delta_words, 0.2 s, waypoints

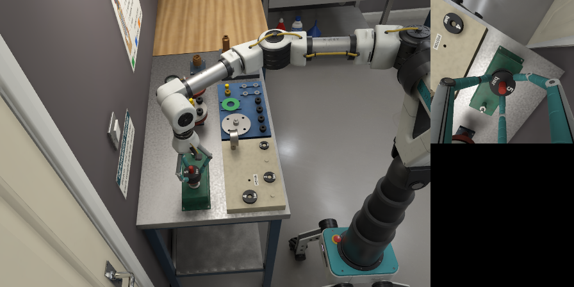R -144 1008 697, 0 100 0, -100 0 -4, 50, tips 0 -31 198, 27 16 199, -27 16 199. Base. Camera 1145, -5 78 63, 100 6 0

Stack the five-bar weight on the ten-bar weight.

R right 0 close 12t500495503i502498502m500500502 B500500500
